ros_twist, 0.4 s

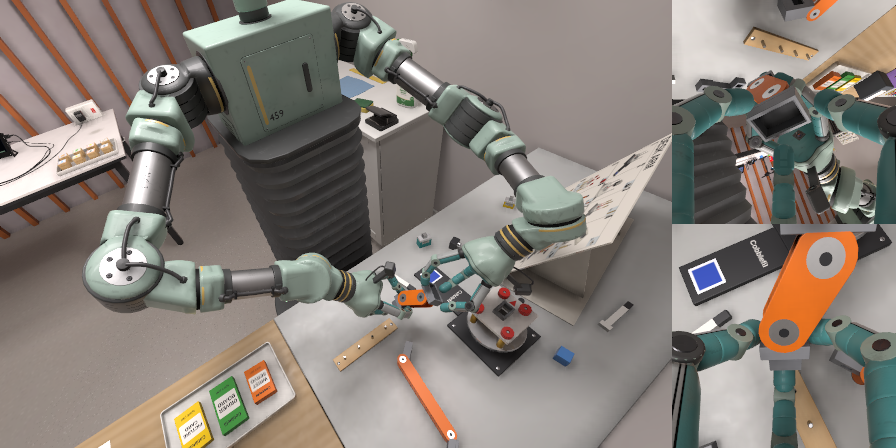R 495 -26 99, 31 64 -70, 61 -70 -37, 31, tips 0 -24 146, 21 13 146, -19 12 145. L 551 30 166, -30 -65 -70, 90 -43 1, 51, tips 0 33 146, 29 -17 146, -29 -17 147. Base. Camera 742 -256 725, -63 30 -72, 55 82 -14

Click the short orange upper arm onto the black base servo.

right_twist: {linear: {x: 0.000, y: 0.000, z: 0.000}, angular: {x: 0.00, y: 0.00, z: 0.00}}
right_gripper: {position: 0.017}
right_thumb: {thumb_x: 0.000, thumb_y: 0.000, thumb_z: 0.000}
right_index: {index_x: 0.000, index_y: 0.000, index_z: 0.000}
right_middle: {middle_x: 0.000, middle_y: 0.000, middle_z: 0.000}
left_twist: {linear: {x: -0.004, y: -0.010, z: -0.007}, angular: {x: 0.00, y: 0.00, z: 0.00}}
left_gripper: {position: 0.036}
left_thumb: {thumb_x: 0.000, thumb_y: -0.014, thumb_z: 0.000}
left_index: {index_x: -0.013, index_y: 0.006, index_z: 0.000}
left_middle: {middle_x: 0.016, middle_y: 0.010, middle_z: 0.000}
cmd_vel: {linear: {x: 0.000, y: 0.000}, angular: {z: 0.000}}
